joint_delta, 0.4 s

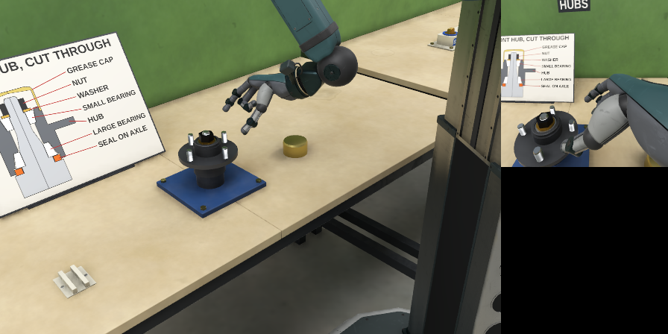R joints 34 91 124 -97 53, 386 -173 143, 71 11 -70, 28 -95 13, 54, tips 15 0 124, 15 94 125, 7 44 74. Torso joints 936. Base. Camera 496 824 599, -12 -86 -50, -99 16 -5

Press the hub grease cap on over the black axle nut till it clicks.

R569476532570328501t500500500i500501500m500500500 B500500500
